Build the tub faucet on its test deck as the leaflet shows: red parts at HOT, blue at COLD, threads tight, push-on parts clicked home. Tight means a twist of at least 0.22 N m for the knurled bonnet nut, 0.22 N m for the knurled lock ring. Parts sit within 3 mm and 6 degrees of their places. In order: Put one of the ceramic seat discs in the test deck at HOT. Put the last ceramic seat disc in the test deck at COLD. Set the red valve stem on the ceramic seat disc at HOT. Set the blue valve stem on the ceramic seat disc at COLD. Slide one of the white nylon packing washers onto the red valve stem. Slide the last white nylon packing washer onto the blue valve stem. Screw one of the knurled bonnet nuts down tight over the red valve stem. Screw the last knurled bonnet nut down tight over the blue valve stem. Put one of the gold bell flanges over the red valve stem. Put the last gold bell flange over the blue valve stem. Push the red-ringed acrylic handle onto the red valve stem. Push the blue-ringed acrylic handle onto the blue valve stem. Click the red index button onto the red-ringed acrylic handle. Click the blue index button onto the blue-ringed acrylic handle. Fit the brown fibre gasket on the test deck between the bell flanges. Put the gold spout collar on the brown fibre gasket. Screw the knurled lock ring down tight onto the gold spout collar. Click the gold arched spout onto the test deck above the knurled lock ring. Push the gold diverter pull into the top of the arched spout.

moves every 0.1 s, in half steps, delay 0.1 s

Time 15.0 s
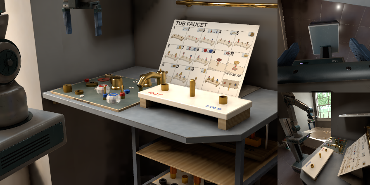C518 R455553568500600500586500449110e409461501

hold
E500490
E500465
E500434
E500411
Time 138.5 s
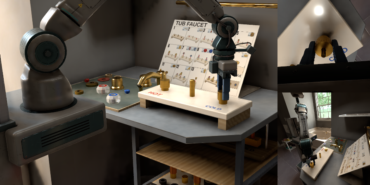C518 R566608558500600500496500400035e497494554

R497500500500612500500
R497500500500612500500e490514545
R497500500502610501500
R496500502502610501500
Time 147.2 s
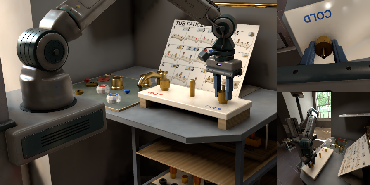C518 R566608558501600500424500566035e492504576

hold
hold
R498500499500500500500
R498500499500508500500
R498500499500516500500
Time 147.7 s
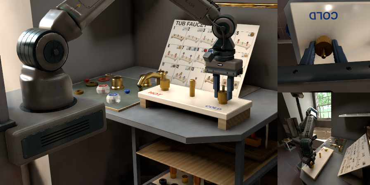C518 R566608558501600500423500563035e492504576

R500500500500520500500
R500500500500518500500
R500500500500512500500
hold
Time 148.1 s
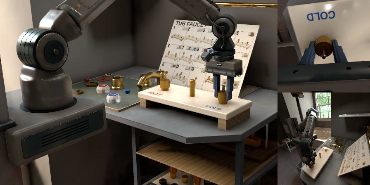C518 R566608558501600500430500572035e492504577

hold
R500500500500506500500
R500500500500512500500
R500500500500512500500
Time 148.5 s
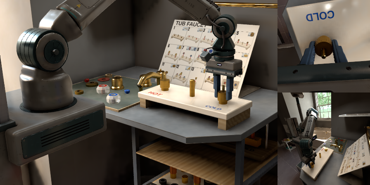C518 R566608558501600500432500573034e492505577

R500500500500510500500
hold
hold
R498500499500512500500
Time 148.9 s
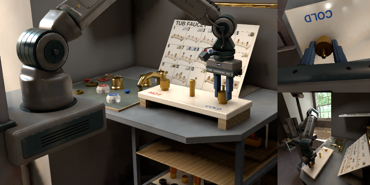C518 R566608558501600500436500577034e492505577

R498500499500520500500
R500500500500522500500
R500500500500518500500
R500500500500512500500
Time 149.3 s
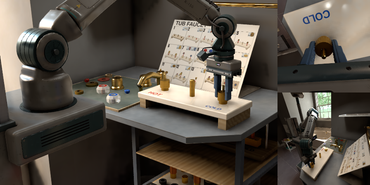C518 R566608558501600500445500583034e492506578

hold
hold
R500500500500504500515
hold
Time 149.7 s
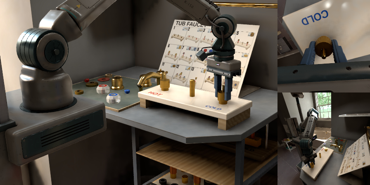C518 R566608558501600500447500585034e492506578

hold
hold
hold
hold
R500472500
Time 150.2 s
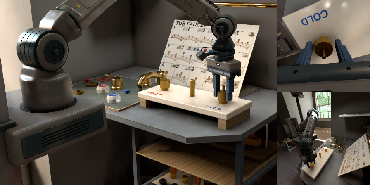C518 R566608558501600500448500586049e492506578

R499444502500498500500
R492422514500490500500
R484422528500480500514
R476446544500470500500
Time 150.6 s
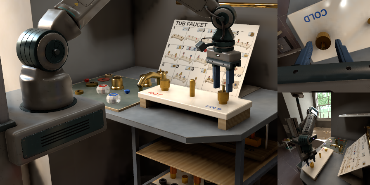C518 R565597560501600500445500583049e486498577

R469476549500464500500
R468498554499460502500
R467504555499460502500
R467506555500460500500e472492516
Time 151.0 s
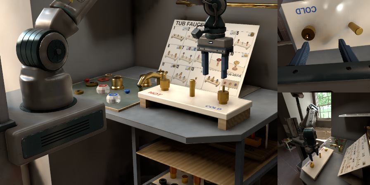C518 R559592570500600500425501566063e479494579

R465506554500462500500
R465508554500462500500
R467506555502462501500
R467504555502460501500
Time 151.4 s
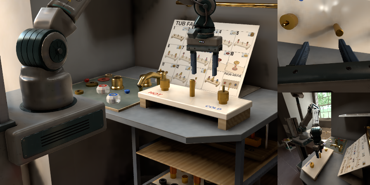C518 R552594581501600500410501543063e474492582

R467506555500460500500
R467506555500460500500
R467506555500462500500
R468506554500462500500
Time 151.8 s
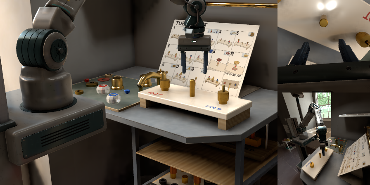C518 R545595593500600500401500516063e469491583

R465506554500462500500
R465506554500462500500
R468504554500460500500
R467506555500460500500
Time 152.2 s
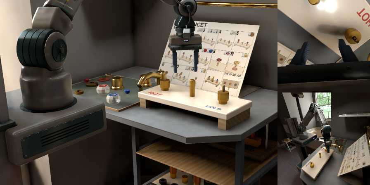C518 R539596604500600500401500489063e466491585

R467506555500462500500
R467506555502462501500
R468506554500460500500
R467506553500460500500
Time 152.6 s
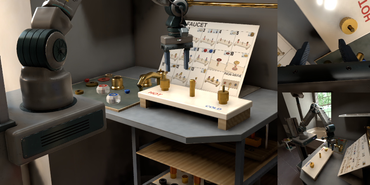C518 R532597615500600500408500462063e463491587

R465506554500462500500
R467504555500462500500
R467506555500462500500
R467506555500460500500
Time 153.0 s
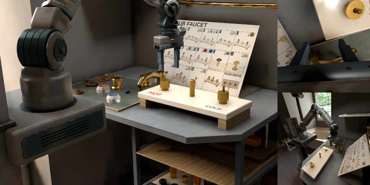C518 R525598626500600500422500438063e461493590

R465506554502460501500
R467506555502462501500
R468506554500462500500
R467506555500460500500
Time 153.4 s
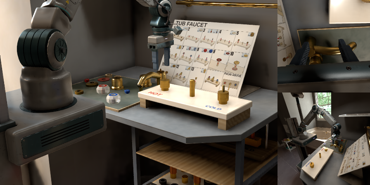C518 R519600638500600500442500419063e459495593

R468506554500460500500
R467506553500462500500
R468506554500462500500
R467506555500462500500
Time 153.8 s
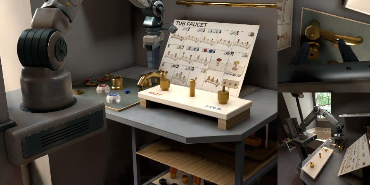C518 R512601649500600500466500406063e458498596

R467508555500462500500
R468516551503462500500
R472528546502466501500
R482538529500478500500
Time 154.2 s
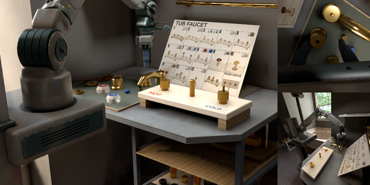C518 R505604660500600500493500400063e457503600

R492540514
R499526502
hold
hold
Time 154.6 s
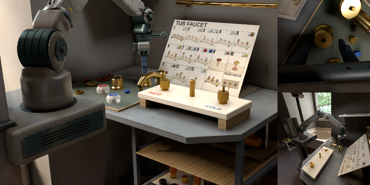C518 R504610663500600500500500400063e458507602

hold
R500516500
R500534500
R500542500500498500500
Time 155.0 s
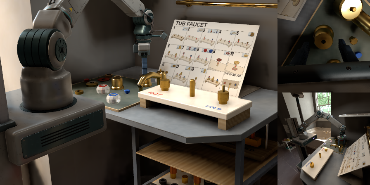C518 R504613663500600500499500400063e458509603

R502538501
R500532500
R500526500
R500516500
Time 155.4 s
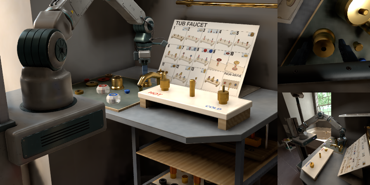C518 R504620663500600500500500400063e460512605

hold
hold
R501498498500500500460
R501500498500500500460
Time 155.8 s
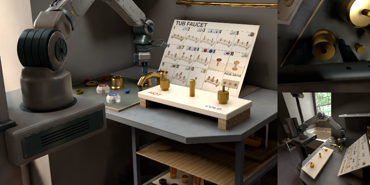C518 R504621663500600500500500400046e460513605

R500500500500500500460
R498500499500500500490
R498500499500500500490
R500500500500500500490
hold
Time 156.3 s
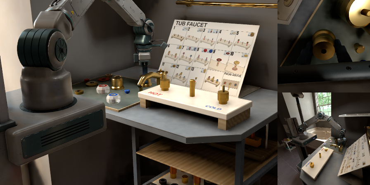C518 R504621663500600500500500400046e460513605

hold
hold
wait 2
R500472500
R501442496e485468486
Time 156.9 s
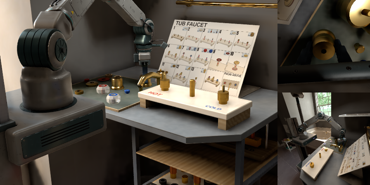C518 R504620663500600500500500400046e459512604

R506414482500492500500
R512408461500484500500
R523416437500474500500
R527430420500466500500
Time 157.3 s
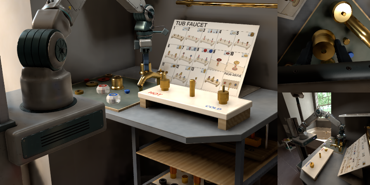C518 R507602656501600500511500401046e458499596

R529442411500462500500
R530448409500462500500
R531456408500460500500
R530462406497460500500
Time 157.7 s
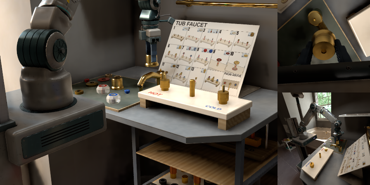C518 R512591637501600501537501407046e461486583

R530470406497460500500
R531476408500462500500
R530482412500462500500
R528486418500466500500
